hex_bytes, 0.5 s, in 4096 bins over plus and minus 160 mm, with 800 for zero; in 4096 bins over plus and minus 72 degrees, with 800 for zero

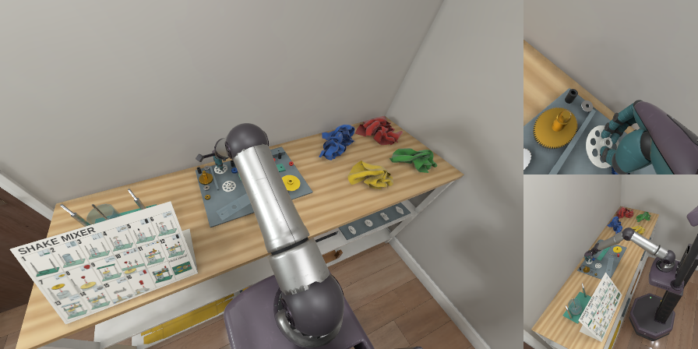R -204 769 722, 0 100 -1, -42 1 91, 9, tips 15 33 124, 24 57 126, 6 57 125, -10 41 57, -22 41 51. Base. Camera 832, 0 75 66, 100 0 0

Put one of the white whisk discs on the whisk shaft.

9DD7B25997F18057B2FFF8008008008008008008008008008018167F6800800800800800800
